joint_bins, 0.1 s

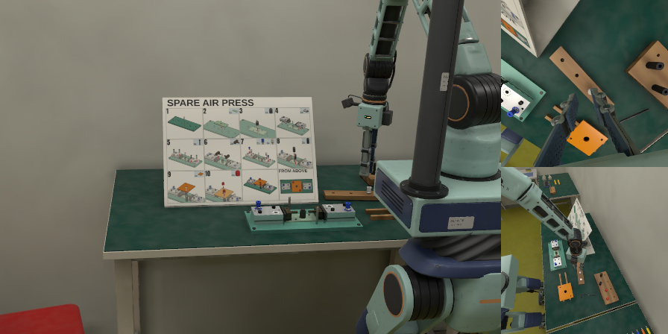R joints -20 33 -15 119 18 30 -65, 449 55 98, 1 1 -100, 83 -56 0, 28. Torso joints 357. Base. Camera -1107 630 649, 93 -15 -33, -15 -99 3

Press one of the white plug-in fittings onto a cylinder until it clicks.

131 132 130 127 129 125 125 53 128 128 128 128
